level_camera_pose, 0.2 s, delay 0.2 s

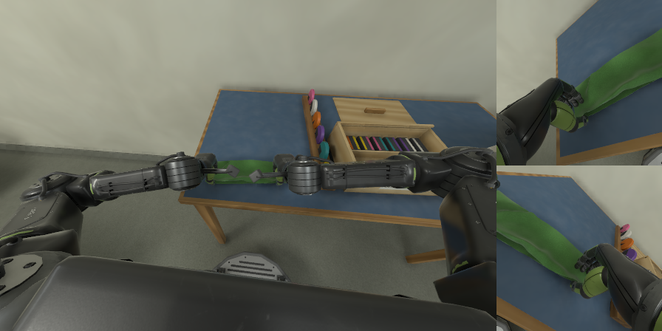R 102 487 306, 0 100 7, -2 -7 100, 27, tips 15 26 124, 21 68 126, 4 68 125, -13 68 121, -28 70 110. L -121 486 307, 1 100 4, 2 4 -100, 26, tips 15 -26 125, 21 -67 126, 4 -67 125, -13 -68 122, -27 -70 109. Base. Camera 513, 0 81 59, 100 0 0
R526622327500600507498493600027t500500500i500500500m500500500r500500500l500500500 L470621327501600504502504400026t500500500i500500500m500500500r500500500l500500500 B500500500

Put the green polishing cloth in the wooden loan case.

R526611333500600505494495600044t500492500i500509500m500509500r500509500l500509500 L469611333501600501498501400043t500508500i500491500m500492500r500492500l500492500
